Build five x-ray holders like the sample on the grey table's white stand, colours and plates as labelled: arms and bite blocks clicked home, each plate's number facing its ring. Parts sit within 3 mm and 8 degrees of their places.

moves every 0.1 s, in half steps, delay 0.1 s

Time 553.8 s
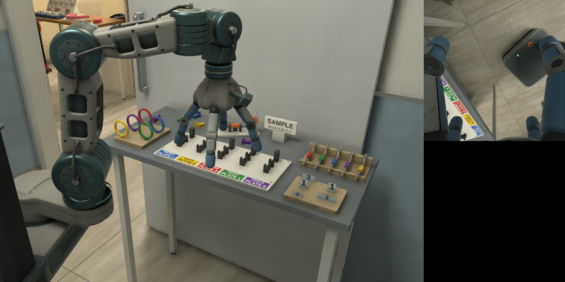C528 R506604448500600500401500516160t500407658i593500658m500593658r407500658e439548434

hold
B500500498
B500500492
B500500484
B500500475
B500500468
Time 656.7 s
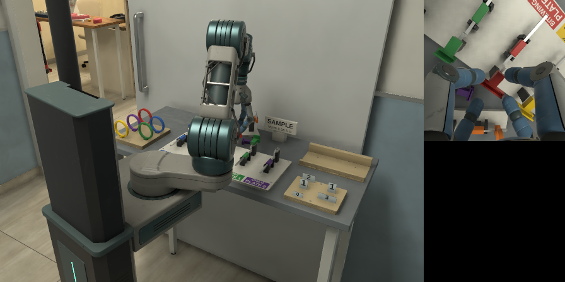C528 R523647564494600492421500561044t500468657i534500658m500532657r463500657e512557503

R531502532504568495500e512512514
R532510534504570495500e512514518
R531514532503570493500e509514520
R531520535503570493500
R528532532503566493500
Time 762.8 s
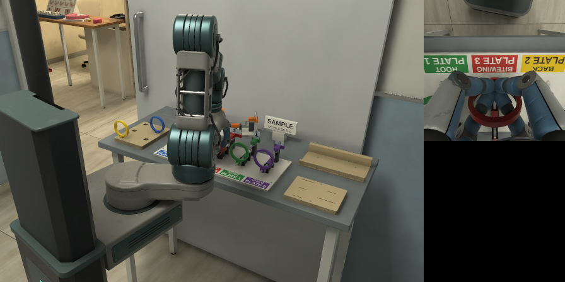C528 R504657533502600505475496597003t500488655i512500655m500510655r490500655e493549473

R509498513
R508500516502500499500
R507500514
hold
hold
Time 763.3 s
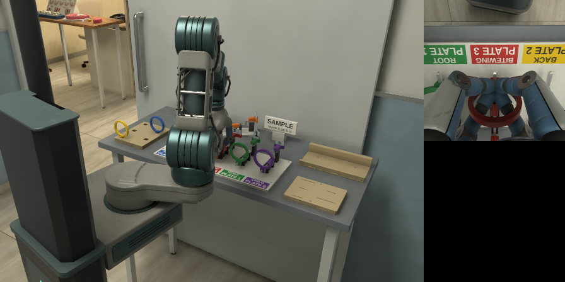C528 R506657536502600505475496597003t500488655i512500655m500510655r490500655e494550475

hold
hold
Rt500516490i473500481m500473480r527500480
Rt500504496i489500492m500489491r511500491
Rt500490501i508500500m500509500r491500500
Rt500484503i516500502m500517502r483500502
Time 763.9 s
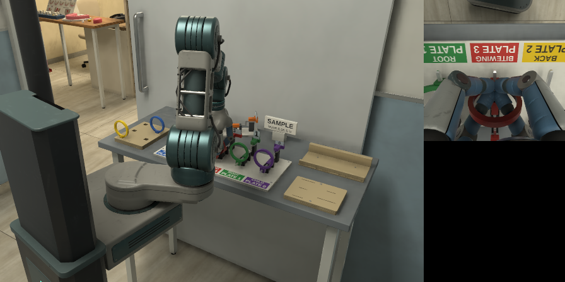C528 R506658536503600505475496597004t500488654i512500655m500511655r489500655e494550476

Rt500483504i518500503m500519503r482500503
Ri513500503m500512503r488500503
Rt500497500i504500501m500504501
Rt500501500
R500492500
R500478500r501500500
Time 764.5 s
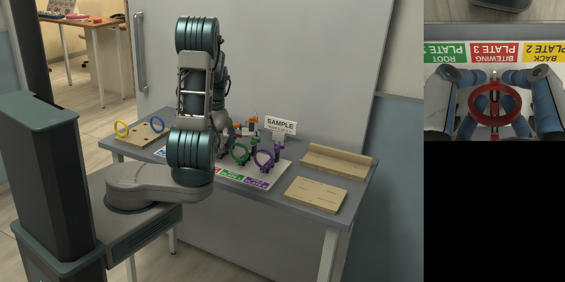C528 R506657537502600505475496597037t500471657i528500657m500528657r472500658e494550476

R500454500
R500428500
R495420503
R484430508
R462446518
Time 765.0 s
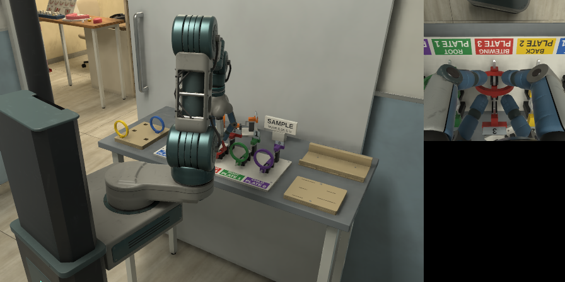C528 R506644537503600505475495597036t500473658i528500657m500527657r473500658e493549468

R436462531498500501500
R417480541497500502500
R406492546
R400500548
R397508547498500501500
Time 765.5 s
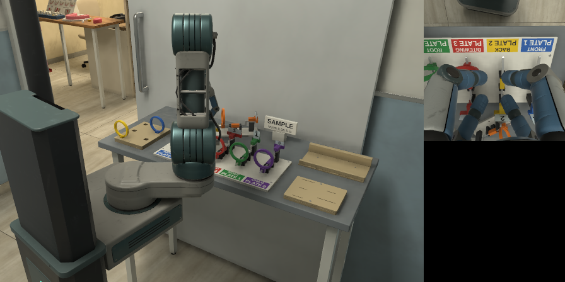C528 R489635545502600504476497597036t500473658i528500657m500527657r473500658e491548474

R397512547
R398514549498500501500
R397512547
R399512546498498501500
R400514548e452522568
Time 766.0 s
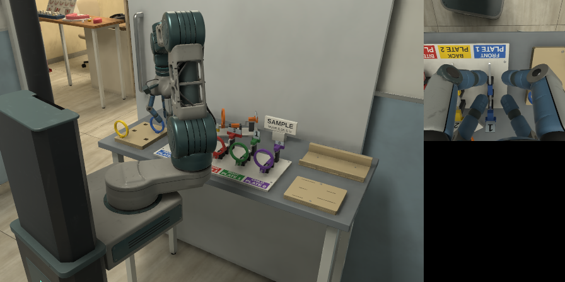C528 R461637558502600502476498597036t500473658i528500657m500527657r473500658e483550492

R400514548499500503500
R399514546
R398514549
R401514547499498503500
R406512544
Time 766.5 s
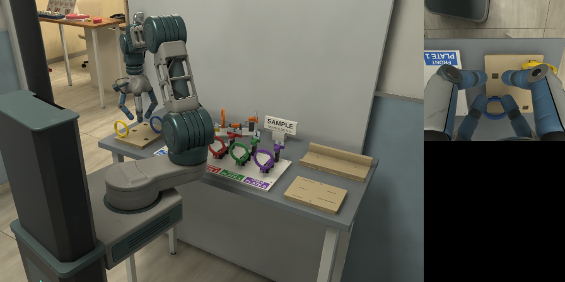C528 R433641571501600501475500597036t500473658i528500657m500527657r473500658e469556511

R425510536
R449506525
R473502513501500502500
R489500505
hold
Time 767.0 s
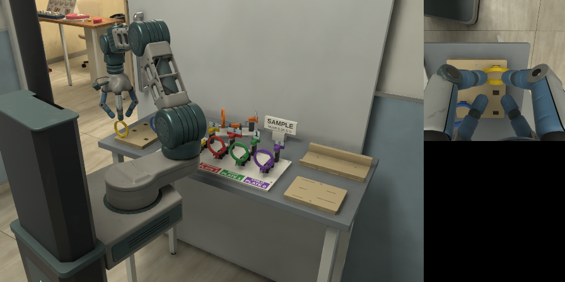C528 R416643579500600500475500597036t500473658i528500657m500527657r473500658e457561523

hold
hold
hold
R501508502
R501518502
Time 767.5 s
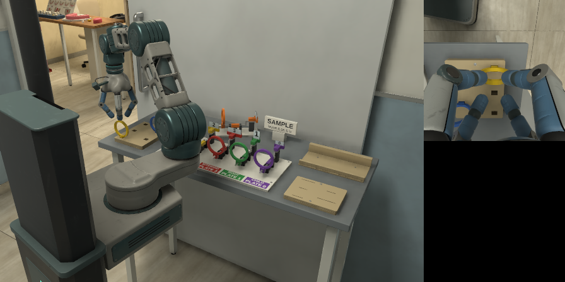C528 R416643580500600500475500597036t500473658i528500657m500527657r473500658e457561523

R501532502
R499542503500502500500
R498550501
R500552500500500500500
R502550499
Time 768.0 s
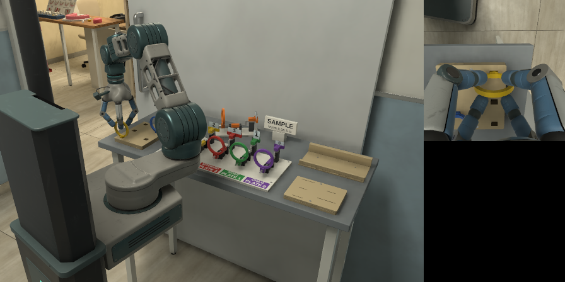C528 R416654580500600500476500597036t500473658i528500657m500527657r473500658e456564525

R502548499
R500536500
R500522500
R500510500
hold
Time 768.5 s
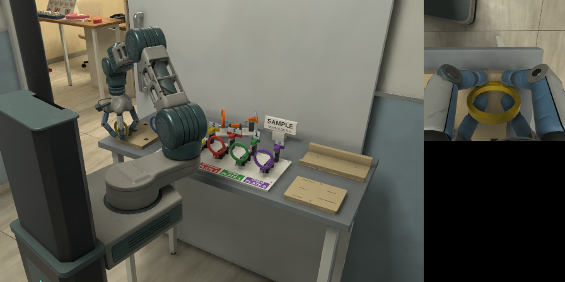C528 R416664580500600500475500597036t500473658i528500657m500527657r473500658e454567527

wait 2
Rt500505500i496500500m500495500r505500500
hold
Rt500505500i496500500r505500500
Rt500505500i496500500m500495500r506500500
Rt500505500i496500500m500495500r505500500
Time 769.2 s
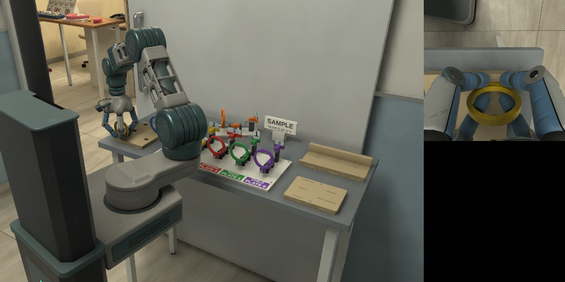C528 R416664580500600500475500597026t500478658i524500657m500523657r478500658e454567527

Rt500505500i496500500m500495500r506500500
Rt500505500i496500500m500495500r506500500
Rt500505500i496500500m500495500r506500500
Rt500500499i496500500m500495500r500500499
Ri495500500m500499500
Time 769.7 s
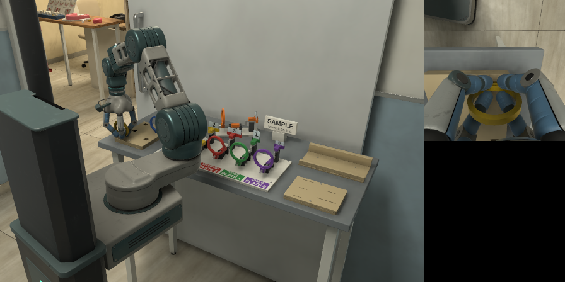C528 R416664580500600500475500597014t500484658i518500657m500517658r484500659e454567527

Ri495500500
Rt500507498i494500497m500492496r510500496
Rt500516493i481500488m500477487r524500488
Rt500524487i468500477m500465476r535500477
Rt500521486i468500476m500466475r533500476
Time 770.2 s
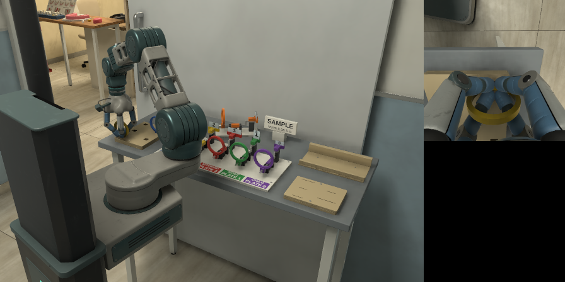C528 R416663580500600500475500597004t500488656i512500655m500511656r489500656e454567527

Rt500521486
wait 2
R502496499
R502486499
R502470499
R507458496
R520454487
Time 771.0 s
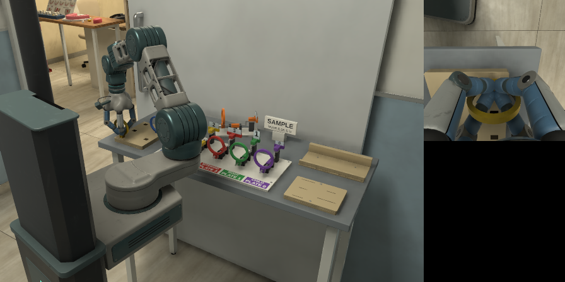C528 R416660580500600500475500597003t500488656i512500655m500511656r489500656e455566527

R536454478
R557460467e548478456
R572468456
R584478449
R587486446
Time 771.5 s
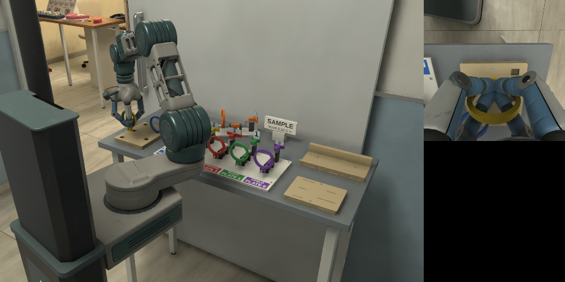C528 R427649573500600501475499597003t500488656i512500655m500511656r489500656e465559516

R589492445
R590494444
R591496446
R591498446
R591502446
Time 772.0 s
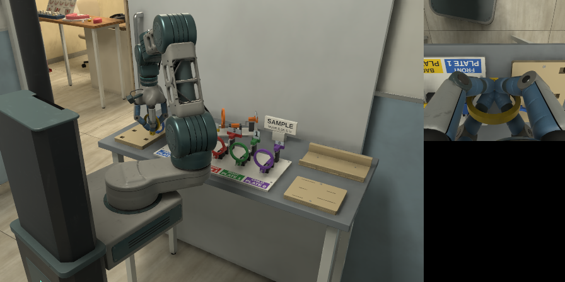C528 R451647558500600501475499597003t500488656i512500655m500511656r489500656e479552498

R590506444
R587512446
R580520451
R567530460
R550538471
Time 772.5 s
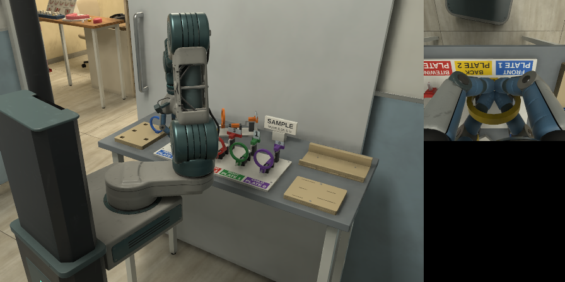C528 R475650544499600501475499597003t500488656i512500655m500511656r489500656e488550482

R529536483
R513528491
R505516497
hold
hold
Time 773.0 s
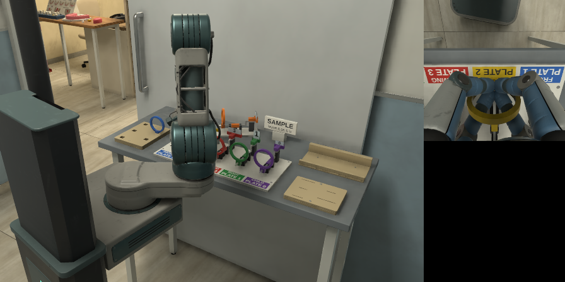C528 R482658539500600500475500597003t500488656i512500655m500511656r489500656e489550481

hold
R501498504502500499500
R504496509
R505496511
R505498511
R505500511
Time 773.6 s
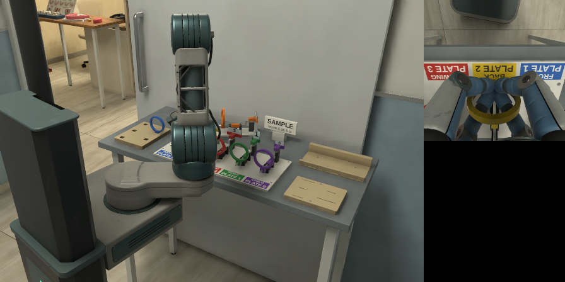C528 R483657541500600501475499597003t500488656i512500655m500511656r489500656e490550482

R505500511503500501500
R507500510
R506500508
R503500505
hold
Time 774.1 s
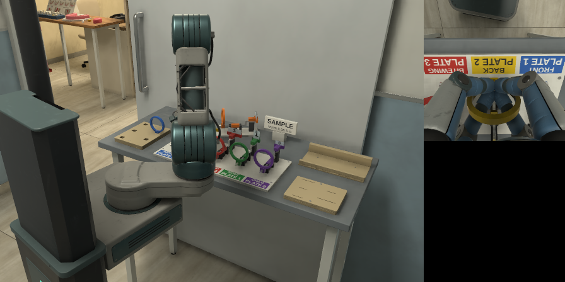C528 R485657543500600502475498597003t500488656i512500655m500511656r489500656e490550483

hold
R503500505
R507500510
R507500514
R508498516
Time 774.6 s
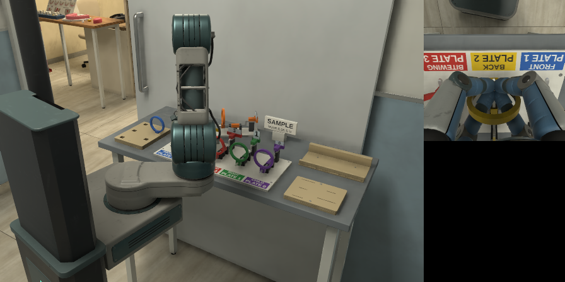C528 R486657545500600502475498597003t500488656i512500655m500511656r489500656e490551485

R509500513
R508500512
hold
R502500503
hold
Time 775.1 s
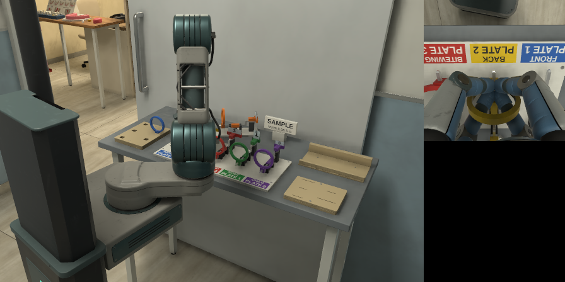C528 R487657548500600502475498597003t500488656i512500655m500511656r489500656e490551487

hold
Rt500520486m500469476
Rt500512491i480500485m500479484r522500484
Rt500497498i499500497m500499496r501500496
Rt500486502i514500502m500515501r485500501
Rt500484503i516500503m500518502r482500502
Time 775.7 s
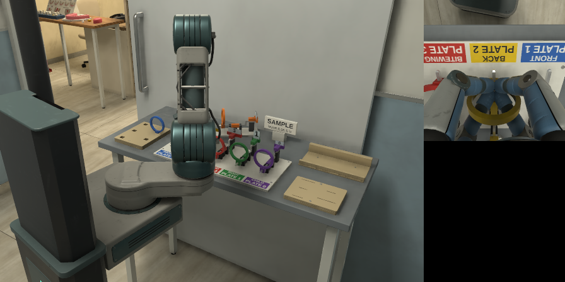C528 R487657548500600502475498597005t500487654i512500654m500512654r489500654e490551487

Ri515500504m500516504r484500504
Rt500495501i507500502m500507502r493500502
hold
R500496500
R500486500
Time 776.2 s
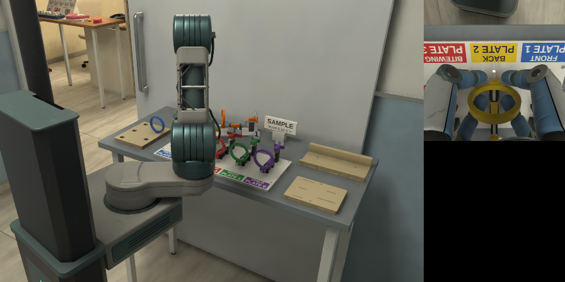C528 R487657548500600502475498597036t500472657i527500658m500528657r472500657e490551487

R500470500
R499444498
R498426501
R494426506
R488438515
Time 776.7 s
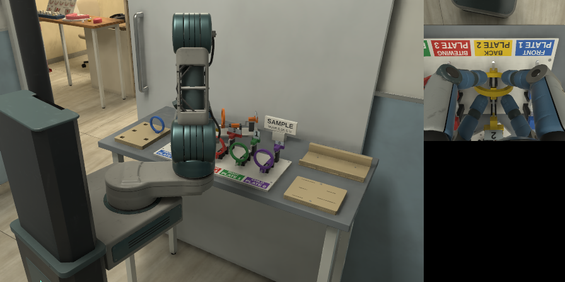C528 R487644548500600502475498597036t500472657i528500658m500528657r472500658e490550482

R472456531497500499500
R456472549
R439490567
R431502577e475522582
R428512580e469522586
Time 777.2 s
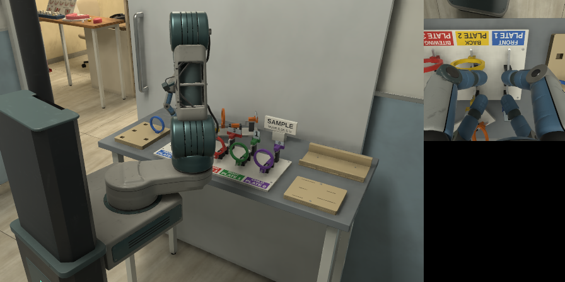C528 R476635560500600501475499597036t500472657i528500658m500528657r472500658e488550489

R429518577500500500500e464522587
R426522581e460524587
R428524580e459532583
R432522575
R439520567501500502500
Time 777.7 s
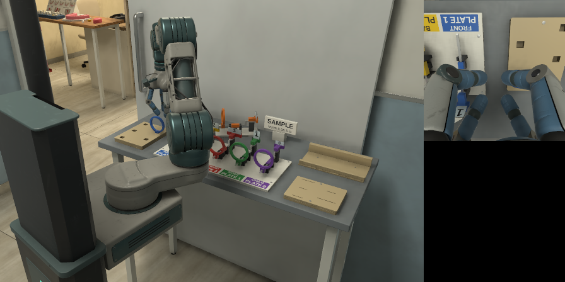C528 R457641582501600500475500597036t500472657i528500658m500528657r473500658e478557513

R454514550
R472508531
R489502512
hold
hold
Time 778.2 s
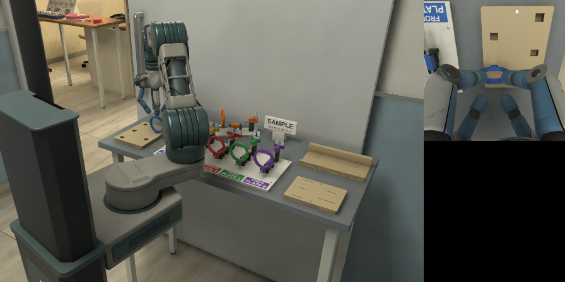C528 R448643591500600500475500597036t500472657i528500658m500528657r473500658e471562525

hold
hold
R500508500
R502518499
R502532499
R500544500
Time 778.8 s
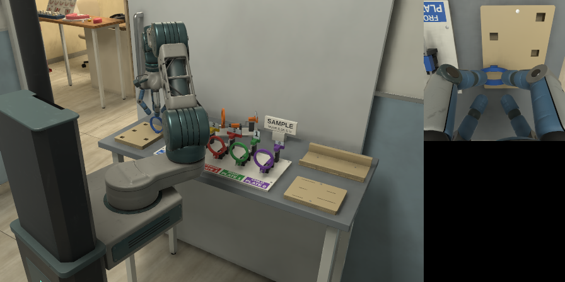C528 R448645591500600500475500597036t500472657i528500658m500528657r473500658e471563525

R500550500
R502552499
R502550499
R500548500500498500500
R500536500
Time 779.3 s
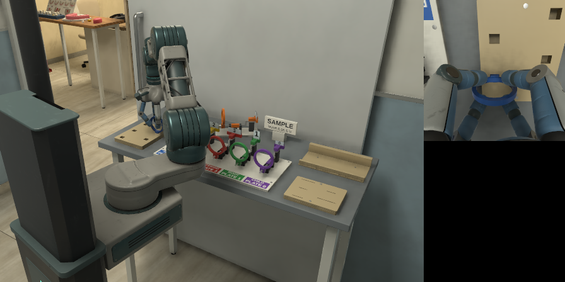C528 R449658591500600500475500597036t500472657i528500658m500528657r473500658e470566528

R500522500
R500510500
hold
hold
hold
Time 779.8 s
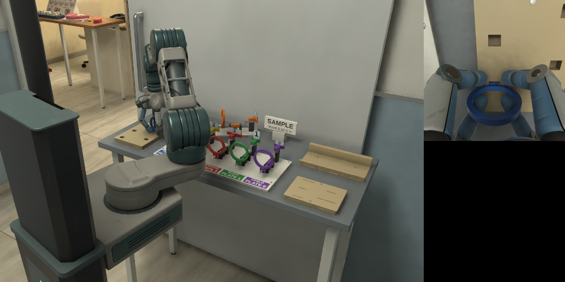C528 R448664591500600500474500597036t500472657i528500658m500528657r473500658e470568530

Rt500505500i494500500m500495500r505500500
hold
Rt500505500i494500500m500495500r505500500
Rt500505500i494500500m500495500r505500500
Rt500505500i494500500m500495500r505500500
Rt500505500i494500500m500495500r505500500
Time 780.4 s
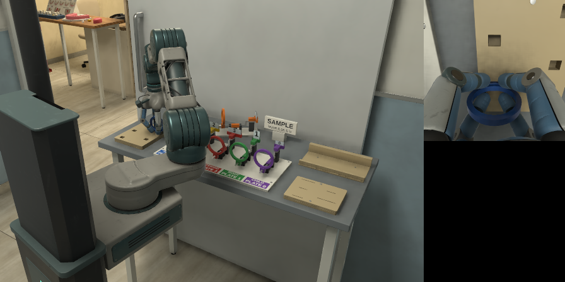C528 R448664591500600500474500597023t500479657i520500658m500521658r479500658e470568530

Rt500505500i494500500m500495500r505500500
Rt500505500i494500500m500495500r505500500
Rt500501500i498500499m500499500r501500500
Rt500508495i484500491m500485492r515500492
Rt500517489i471500481m500472482r528500482
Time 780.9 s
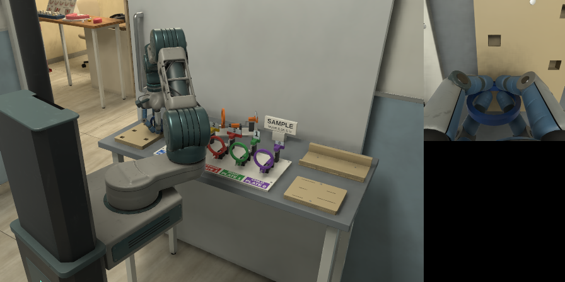C528 R448664591500600500474500597015t500484658i516500659m500518658r483500658e470568529

Rt500523485i463500472m500463473r536500473
Ri468500475m500470477r530500477
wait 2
R502496499
R502486499
R502470496
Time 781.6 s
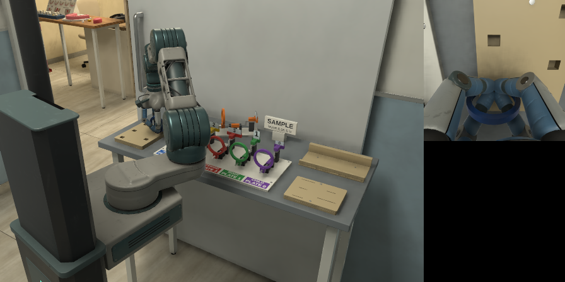C528 R448663591500600500474500597004t500489655i510500656m500511655r489500655e470568529

R504460492
R511456473
R516456456
R525460433
R531470417
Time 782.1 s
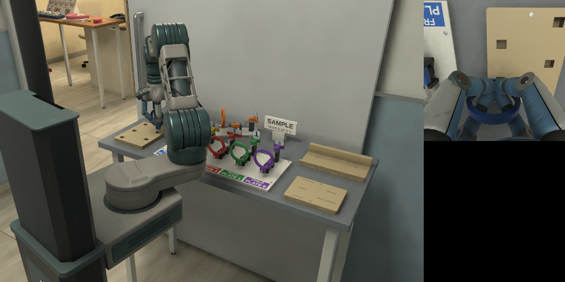C528 R450653586500600500474500597004t500489655i510500656m500512655r489500655e473562522

R532480408
R534488407
R534498410
R531510414
R527528429
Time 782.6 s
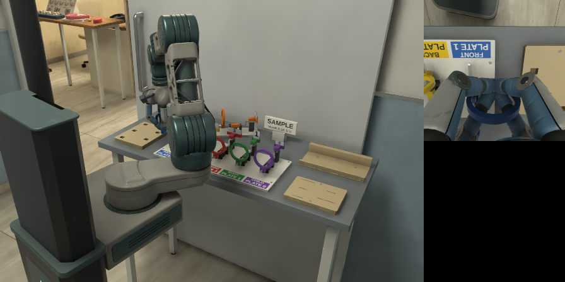C528 R459649562500600501475499597004t500489655i510500656m500512655r489500655e481553500

R520540448
R510538472
R504528488
R502516496
hold
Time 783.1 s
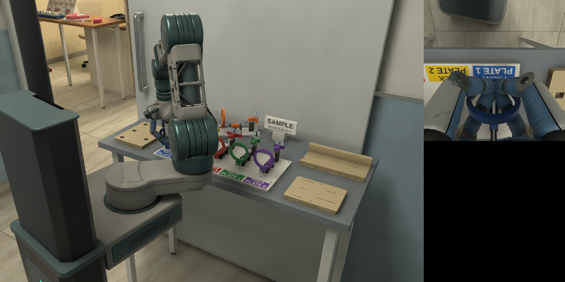C528 R463657550500600500474500597004t500489655i510500656m500512655r489500655e483552493

R500500500
hold
hold
R502498506498500501500
R504496509497498502500
R505498511
